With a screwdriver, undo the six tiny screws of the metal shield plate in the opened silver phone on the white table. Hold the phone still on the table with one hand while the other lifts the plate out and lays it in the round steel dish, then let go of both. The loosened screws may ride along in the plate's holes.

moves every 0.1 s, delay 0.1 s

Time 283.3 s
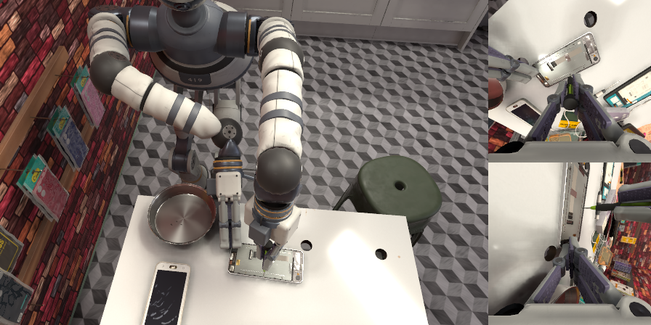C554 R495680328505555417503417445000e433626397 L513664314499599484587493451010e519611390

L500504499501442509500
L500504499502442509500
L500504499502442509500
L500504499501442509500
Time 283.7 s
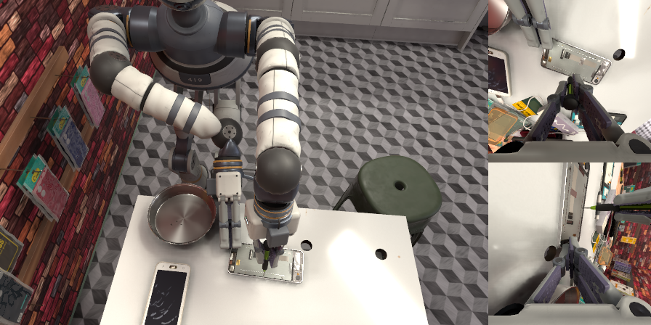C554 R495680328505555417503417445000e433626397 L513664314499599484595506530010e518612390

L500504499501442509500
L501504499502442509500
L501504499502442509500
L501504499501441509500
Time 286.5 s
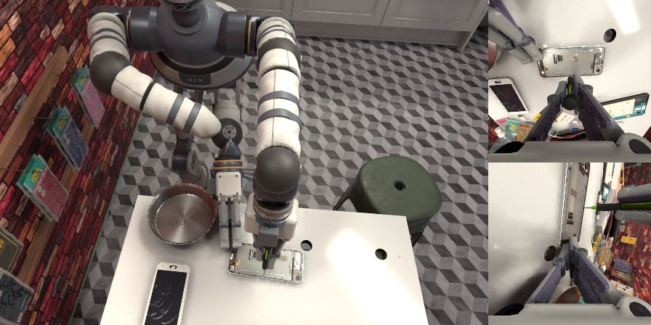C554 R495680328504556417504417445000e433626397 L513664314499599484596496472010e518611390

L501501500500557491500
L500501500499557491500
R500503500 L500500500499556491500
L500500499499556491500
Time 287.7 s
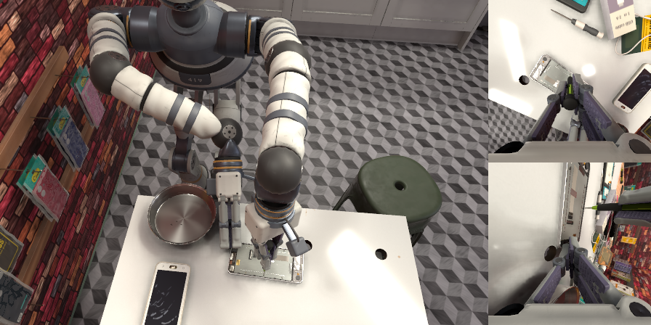C554 R495680328505556417504417445000e433626397 L514664314499599484405495471010e523613389

L499503499
R500503500 L500503499
L500504500500500500500
hold
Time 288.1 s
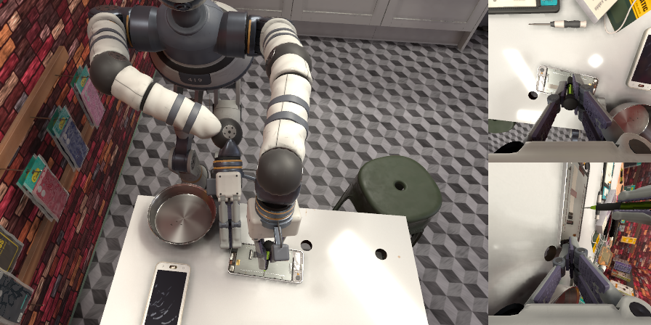C554 R495680328505555417504417445000e433626397 L514664314499599484400498491010e523614389

R500504500 L500504499
L500504499
hold
hold
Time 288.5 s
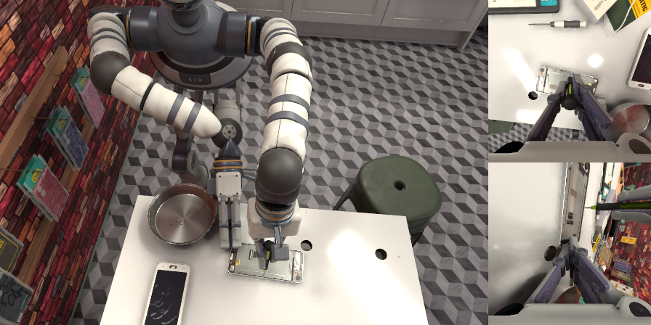C554 R495680328505555417503417445000e433626397 L514664314499599484400497491010e524613389

L500504499501477504500
L500504500501454507500
L499504500501443509500
L499504500501443509500
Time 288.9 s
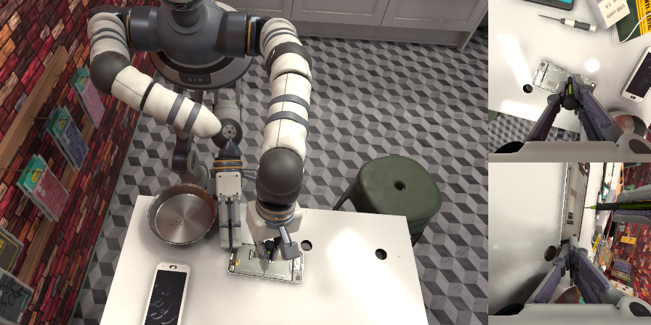C554 R495680328505555417504417445000e433626397 L514664314499599484408493462010e523613389

L499504500501442509500
L499504500501442509500
L499504499501442509500
L499504499501442509500
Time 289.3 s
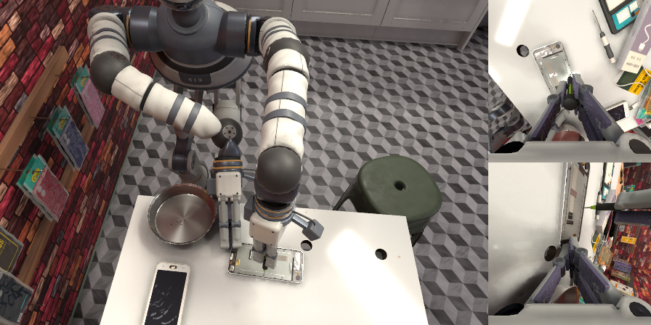C554 R495680328505555417503417445000e433626397 L514664314499599484465485408010e522611390

L499504499501442509500
L499504499501442510500
L499504499501442510500
L499504499501442509500
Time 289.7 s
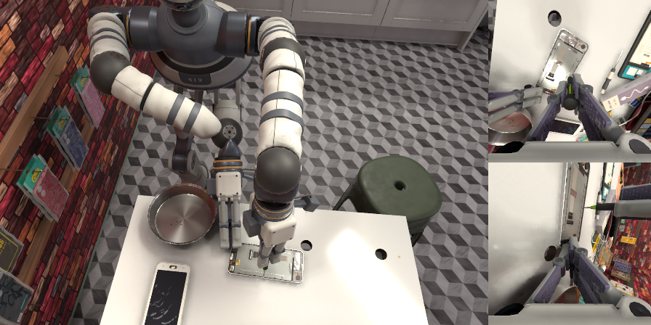C554 R495680328504555417503417445000e433626397 L513664314499599484545486412010e520611390

L499504499501442509500
L499504499501443509500
L499504498501442510500
L500504498501442510500
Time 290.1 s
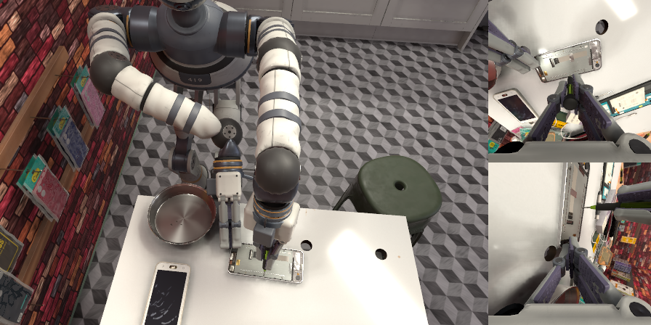C554 R495680328504555417503417445000e433626397 L513664314499599484596496472010e518611390

L500504498501443510500
L500504499501442509500
L499504499501441509500
L500504499501441509500
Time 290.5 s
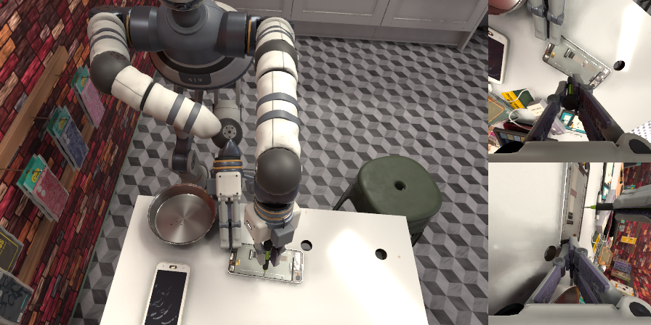C554 R495680328504555417503417445000e433626397 L513664314499599484580510559010e516612390

L500504499501443510500
L500504499501442510500
L500504499501442509500
L500504499501442509500
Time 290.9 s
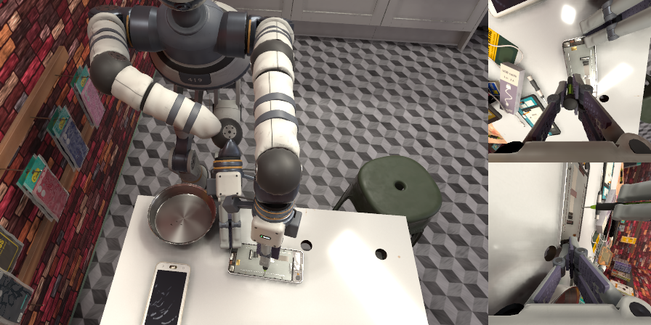C554 R495680328504555417503417445000e433626397 L513664314499599484521516596010e515613390

L500504499501441510500
L500504499501442510500
L500504499501442510500
L500504500501445509500
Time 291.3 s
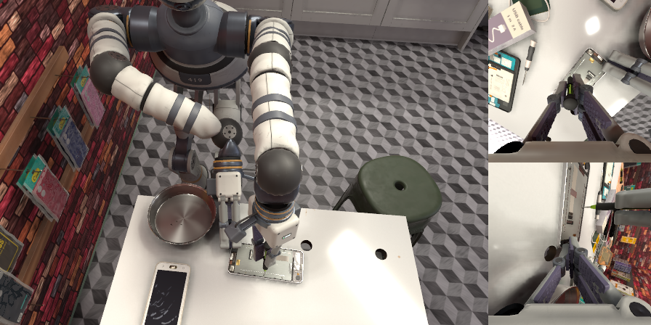C554 R495680328504555417503417445000e433626397 L514664313499599484443513581010e514614390

L500501500500465506500
L499499499500489502500
L499497498500519497500
L500499499500542494500
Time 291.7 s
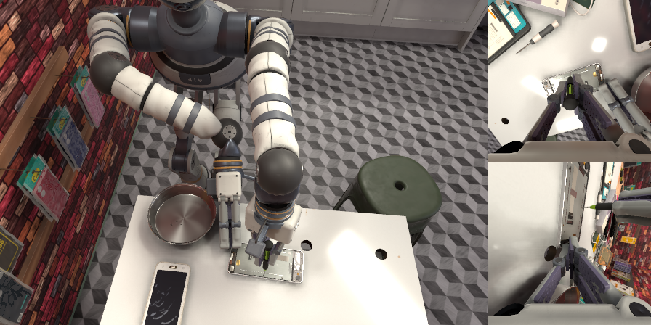C554 R495680328504555417503417445000e433626397 L514664314499599484410506544010e513613390

L500500500500553492500
R500503500 L499500499499556491500
L499500499499557491500
L500501500500557491500
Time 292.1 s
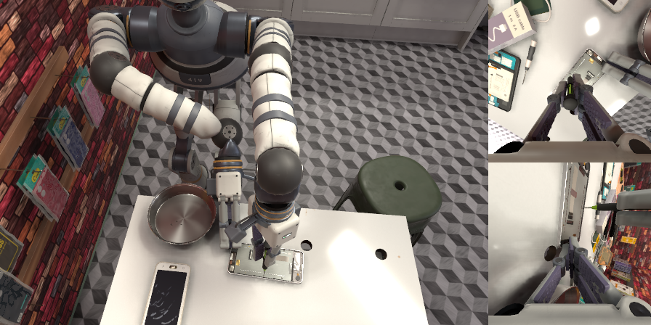C554 R495680328504556417504417445000e433626397 L513663313499599484459514590010e515614390

L500500500500556491500
R500504500 L499500500500557491500
L499500500500557491500
L500501500500557491500
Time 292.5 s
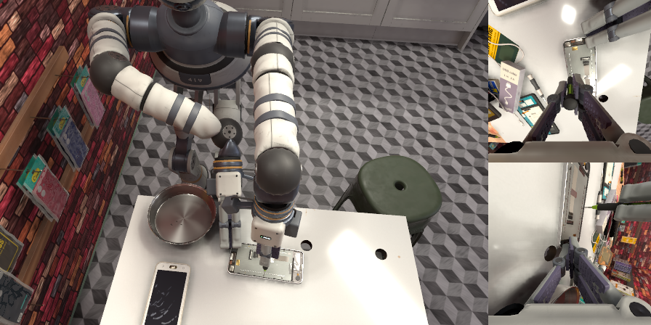C554 R495680328504556417504417445000e433626397 L513663313499599484539515591010e516614389

L500501500499556491500
L500501500499557491500
R500503500 L500500501500557491500
L500500501500556491500
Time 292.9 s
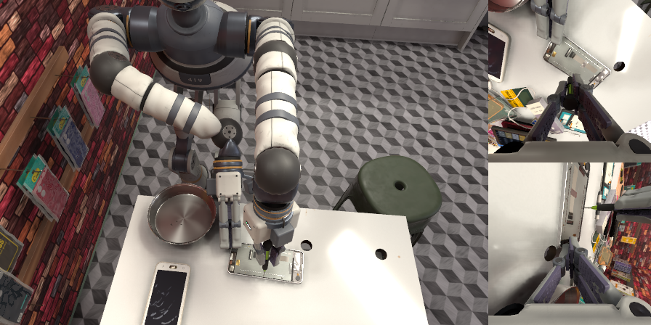C554 R495680328504555417503417445000e433626397 L513664314499599484594506534010e517612390

L500500500500556491500
R500504500 L500500500499558491500
L501501500500557491500
L501500500500556491500
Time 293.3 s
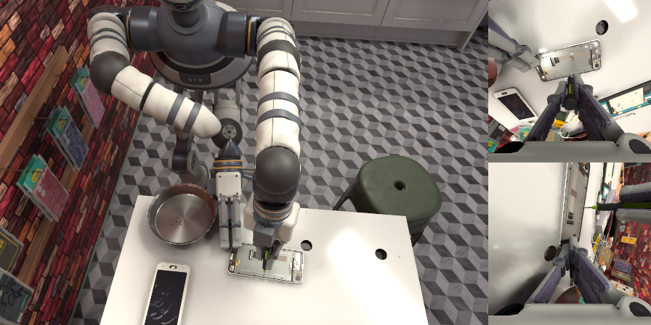C554 R495680328504556417504417445000e433626397 L513664314499599484589494455010e518612390

L501501500500556491500
L501501500499558491500
R500503500 L501500500499557491500
L500500499500556491500
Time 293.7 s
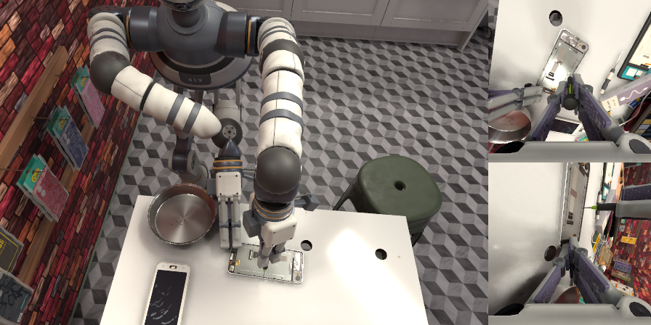C554 R495680328505555417504417445000e433626397 L513664314499599484527485405010e520612390

L500500499500557491500
L501501499499557492500
L501500499499557492500
L500500499499557491500
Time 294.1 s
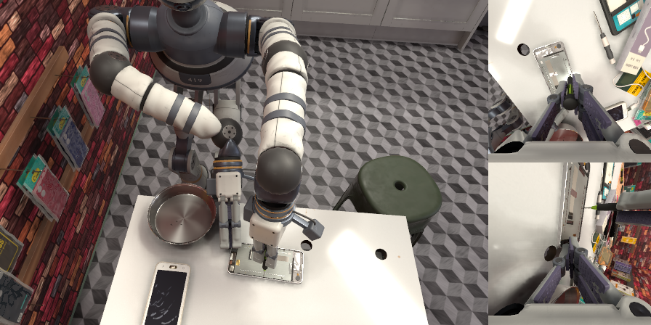C554 R495680328505556417504417445000e433626397 L514664314499599484440487421010e522612390

R500504500 L500501499500557490500
L500501499500553491500
L500502499500534495500
L500503499500514498500
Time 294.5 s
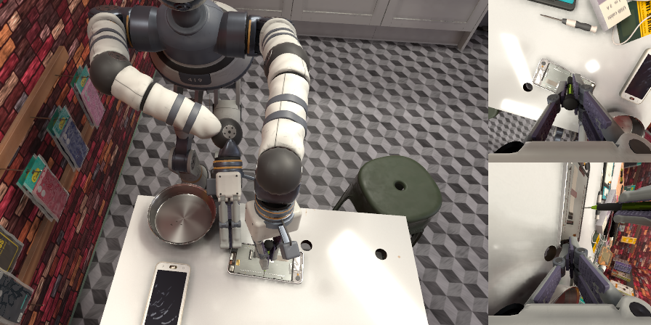C554 R495680328505555417504417445000e433626397 L514664314499599485403496478010e523614389

R501503500 L500504500
L500504500
hold
R500504500
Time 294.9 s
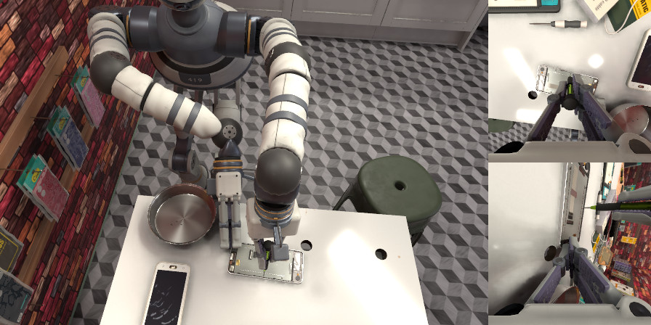C554 R495680328504556417504417445000e433626397 L514664314499599484401498490010e523613389

hold
hold
L500502499
L500500499
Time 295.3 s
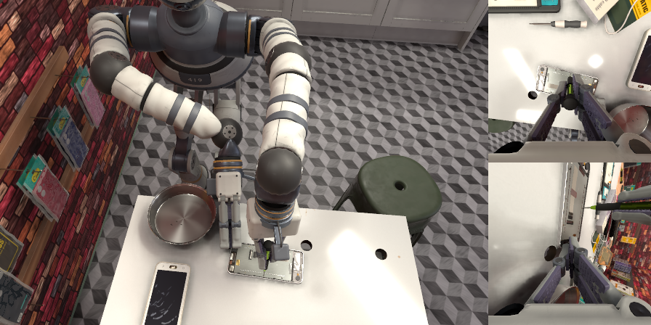C554 R495680328504555417503417445000e433626397 L514664314499599484401498490010e523613389

L500499499500500500500
hold
R500503500 L500501499
L500503499
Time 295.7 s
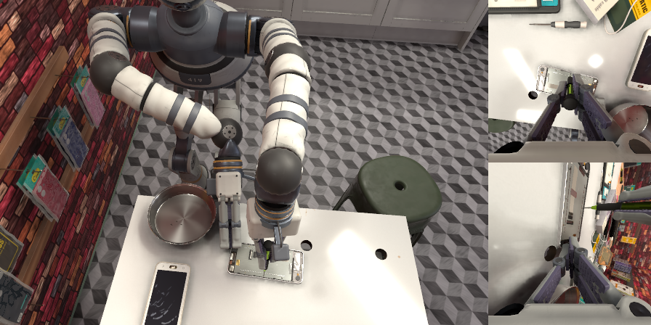C554 R495680328504555417503417445000e433626397 L514664314499599484401498490010e523614389

L500503500
L500504500
R500504500
hold
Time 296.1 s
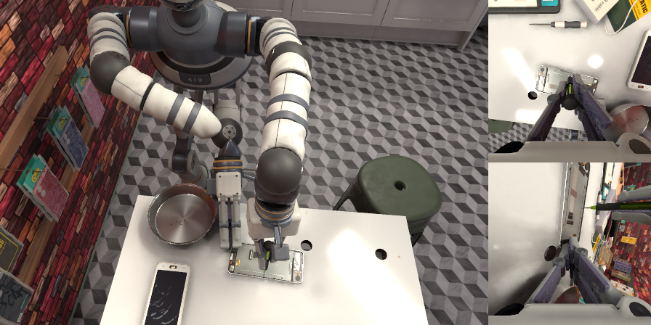C554 R495680328504556417504417445000e433626397 L514664314499599484401497490010e523613389

hold
L500504500501477504500
L500504500501455507500
L499504500501444509500
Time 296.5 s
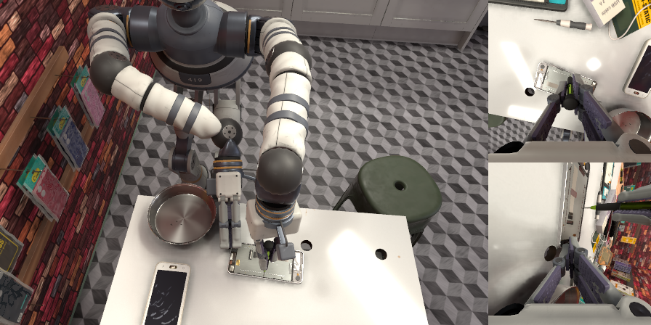C554 R495680328504555417503417445000e433626397 L514664314499599484405494471010e523613390

L499504500501442509500
L499504499501442509500
L499504499501443509500
L499504499501442509500
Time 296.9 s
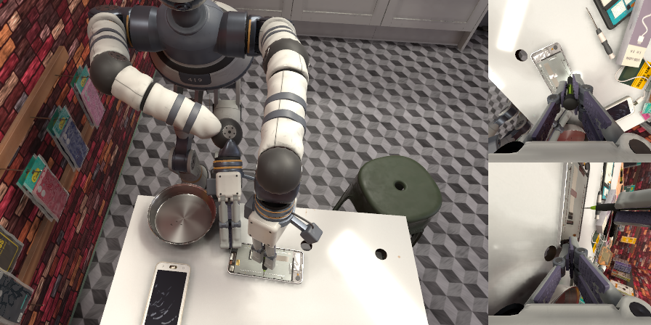C554 R495680328504555417503417445000e433626397 L513664314499599484457485411010e522612390

L500504499501442509500
L500504499501442509500
L500504499501443509500
L500504499501442509500
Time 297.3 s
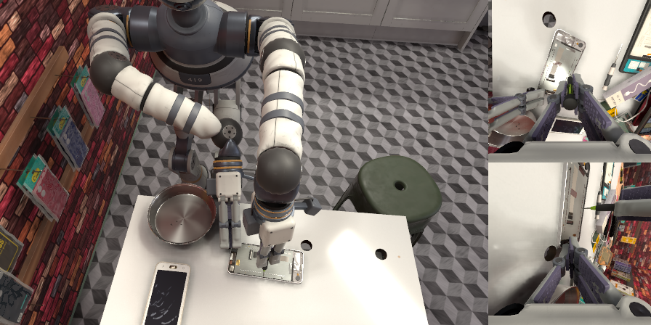C554 R495680328504555417503417445000e433626397 L513664314499599484537486408010e520612390

L500504499501442509500
L500504499501442509500
L500504498501442508500
L500504498502443508500
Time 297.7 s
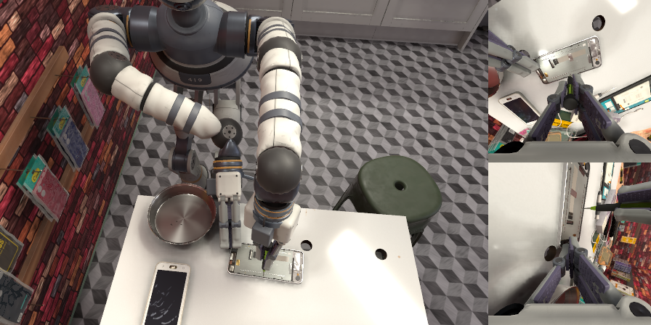C554 R495680328504555417503417445000e433626397 L513664314498599484593496464010e519611390

L500504498502442509500
L501504499501442509500
L501504499501442509500
L501504499501443508500
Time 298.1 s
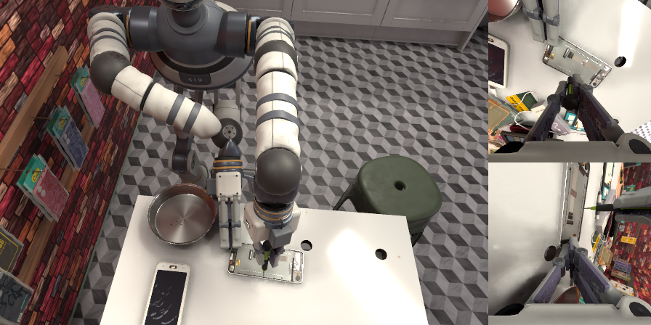C554 R495680328504555417503417445000e433626397 L513664314498599484590508543010e517613390

L501504499502442509500
L501504499502442509500
L501504499501442509500
L501504500501442508500
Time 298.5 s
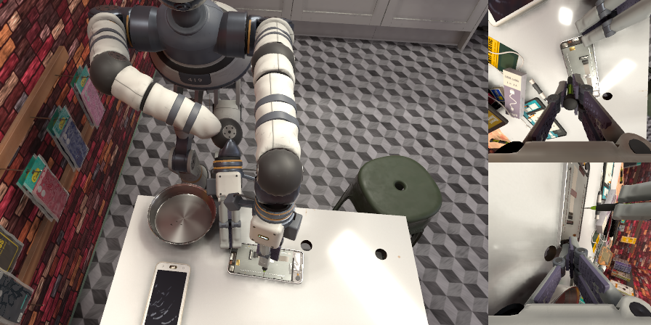C554 R495680328504555417503417445000e433626397 L513664313498599484530516594010e516614389

L501504500501442509500
L501504500502442509500
L501504500502442509500
L500504500502442509500
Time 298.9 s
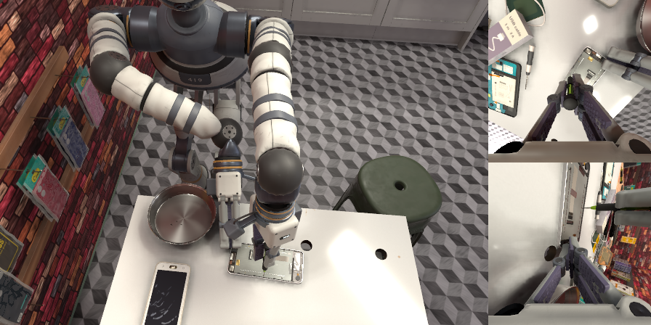C554 R495680328504555417503417445000e433626397 L513664313499599484450513586010e515613390

L500504500501446508500
L500501500501465505500
L500499500501489502500
L500499499500519497500
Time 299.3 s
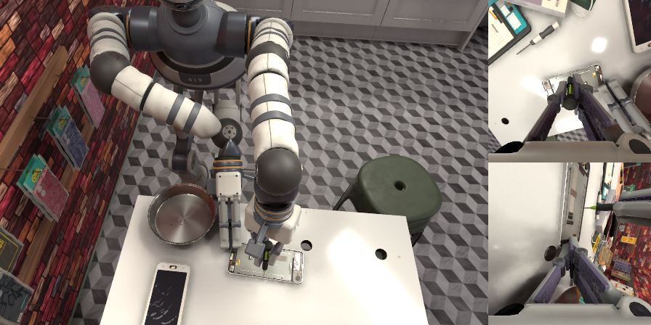C554 R495680328504555417503417445000e433626397 L513664313499599484409506542010e513614390

L500499499500543493500
R500503500 L500499499500554491500
L500500500500556492500
L499500500499557492500
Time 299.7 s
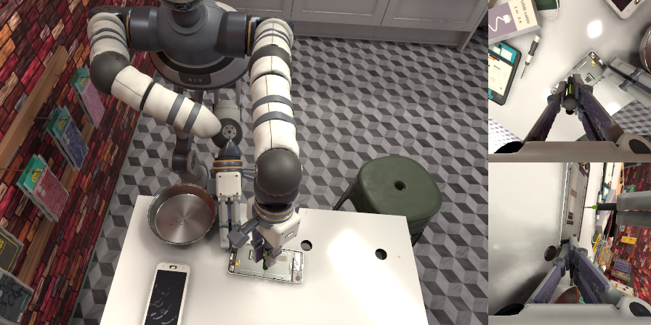C554 R495680328504556417504417445000e433626397 L514663313500599485449513585010e515615389

L499500500499557491500
R500504500 L499501500499557491500
L499501500500557491500
L500500500500557491500
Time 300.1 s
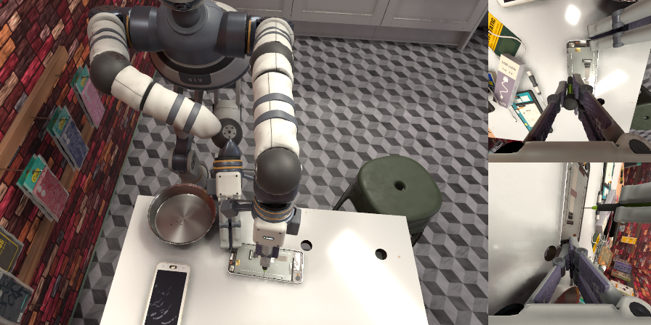C554 R495680328504556417504417445000e433626397 L513663313499599484537515592010e516613390

L500500500500557491500
L500501500499557491500
L500501500499557491500
L500500500500557491500
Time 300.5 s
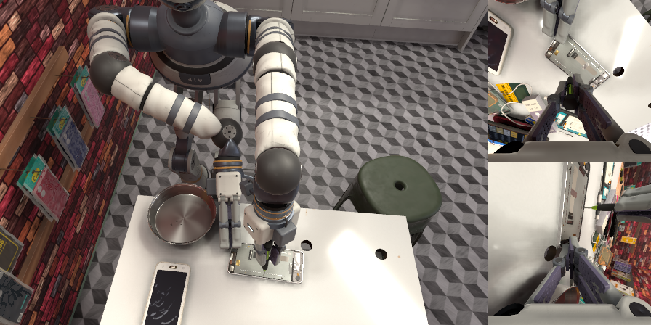C554 R495680328505555417504417445000e433626397 L513664314499599484594507535010e517613390

L500500500500557491500
L500501501500557491500
R500503500 L500500500499557491500
L500500500499556491500
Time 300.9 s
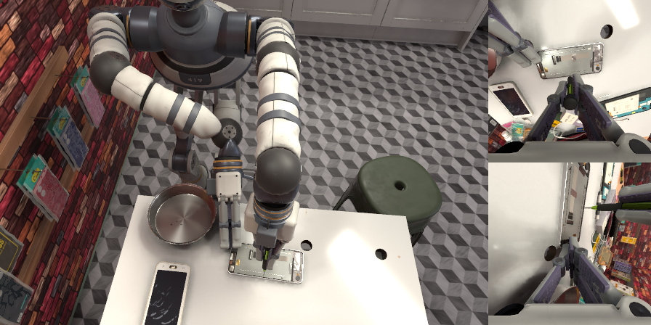C554 R495680328505555417504417445000e433626397 L513664314499599485594496465010e518613390

L500500500499557491500
L501500500499557491500
L501501500500557491500
R500504500 L501501500500557491500
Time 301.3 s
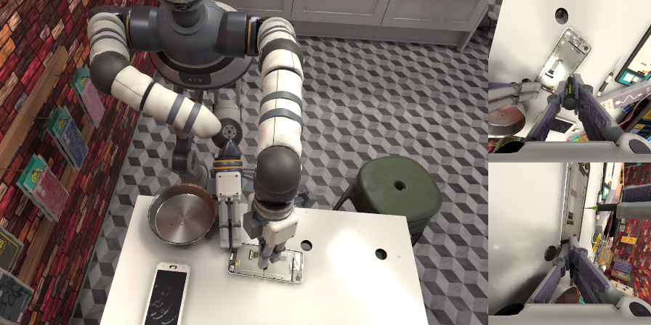C554 R495680328505556417504417445000e433626397 L513663314499599484538486409010e519612390

L501501499500557491500
L501500499499557491500
L500500499499557491500
L500500499499557491500
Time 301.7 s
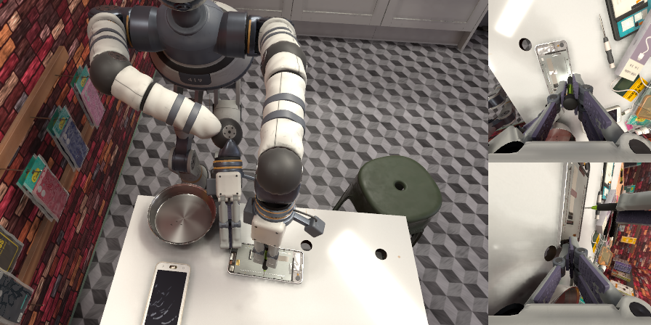C554 R495680328505555417504417445000e433626397 L513664314499599484458486411010e521613389

R500503500 L500500499500557491500
L500501499500556491500
L500502499499553492500
L500502499499534495500
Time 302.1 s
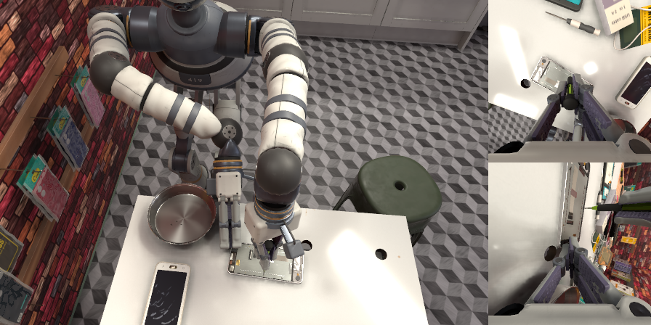C554 R495680328505556417504417445000e433626397 L513664314499599485405495469010e522614389

L501502499
R500504500 L500503500500502500500
L500504500
hold
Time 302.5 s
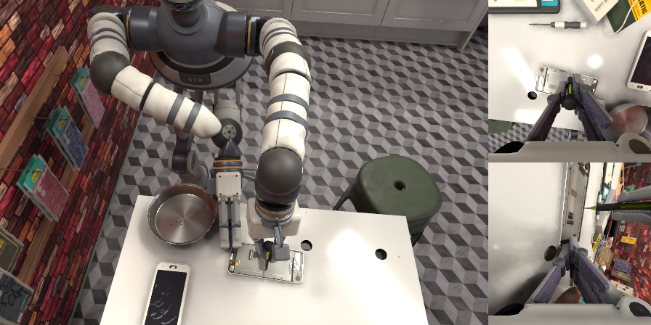C554 R495680328505555417504417445000e433626397 L514664314499599484401497490010e523613389

hold
L500504500501477503500
L500504500501455507500
L500504500502443509500
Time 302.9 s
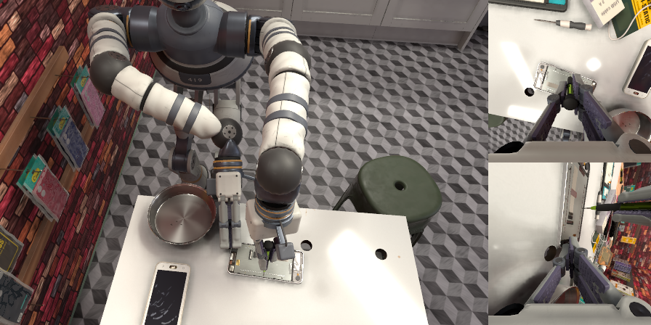C554 R495680328505555417503417445000e433626397 L514664314499599484405494471010e523613390

L500504500502442509500
L499504500501442509500
L499504500501443509500
L499504500501442509500
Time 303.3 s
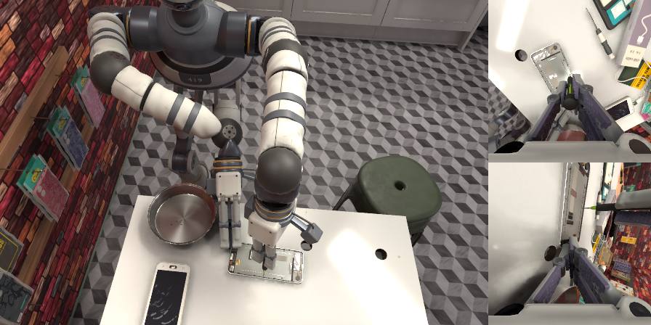C554 R495680328505555417503417445000e433626397 L513664314499599484457485411010e522612390

L499504500501442509500
L499504499501441509500
L499504499501442509500
L499504499501442509500
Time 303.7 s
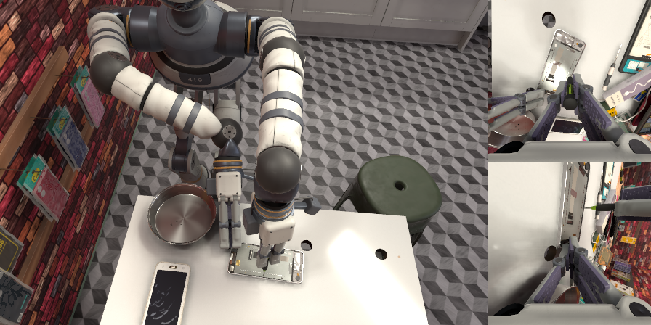C554 R495680328504555417503417445000e433626397 L513664314499599484537485408010e520611390

L500504499501442509500
L500504498501442510500
L500504498501442509500
L500504498501442509500
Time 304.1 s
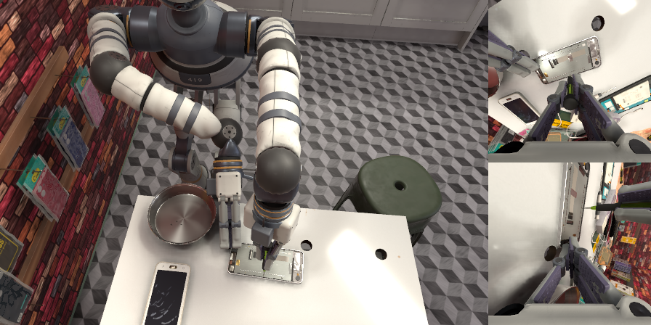C554 R495680328504555417503417445000e433626397 L513664314499599484593495464010e518612390

L500504498501441509500
L500504499501442509500
L501504499501442509500
L501504499501443509500
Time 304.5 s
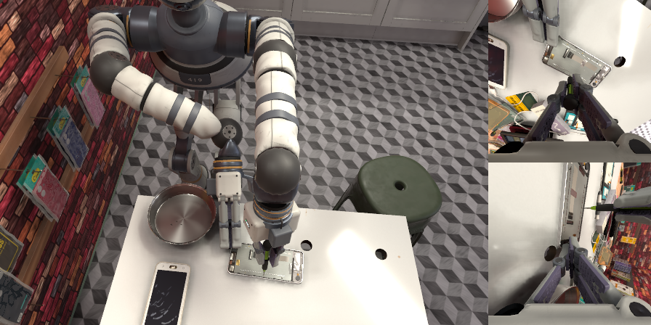C554 R495680328504555417503417445000e433626397 L513664314499599484590508543010e517612390

L501504498501442509500
L501504499501442509500
L501504499501442509500
L501504499502441509500
